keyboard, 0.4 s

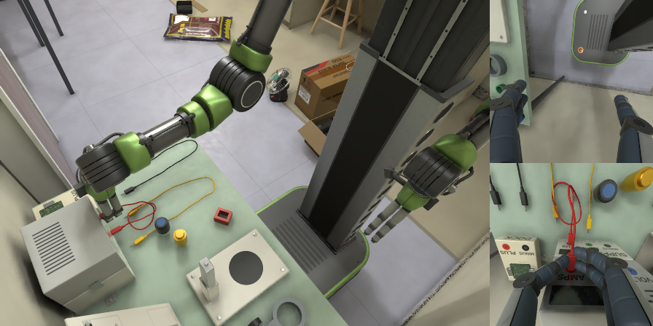R -307 734 382, -6 99 -9, 72 -2 -69, 4, tips 0 -10 144, 12 11 146, -12 11 147. L 391 722 363, -16 98 -11, 79 20 58, 126, tips 0 75 145, 12 -74 147, -12 -74 147. Base. Camera 873, 4 81 59, 100 -4 0

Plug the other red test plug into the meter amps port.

R> z22 thumb 0 -30 11 index 0 24 7 middle 0 28 7
